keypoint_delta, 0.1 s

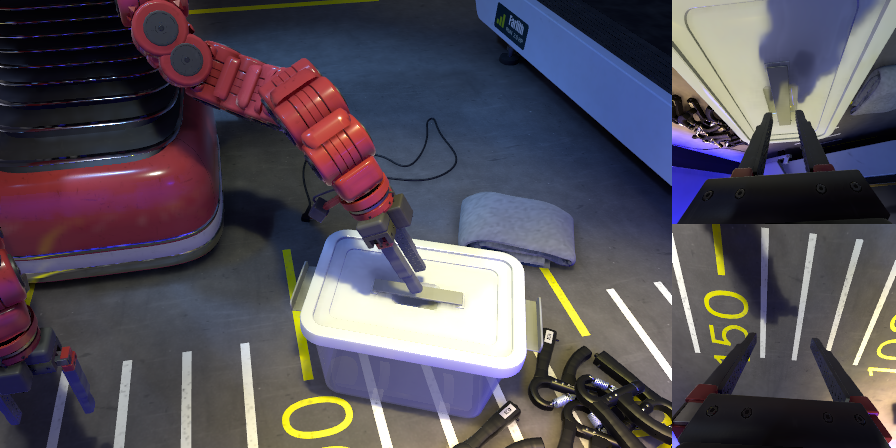R -370 673 402, 0 100 0, 98 0 18, 80. L 116 616 585, 49 87 -11, 22 0 98, 33. Camera 831, 0 66 75, 100 0 0

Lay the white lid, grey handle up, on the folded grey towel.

R500500500500500500500500500 L498523500500500501501500501
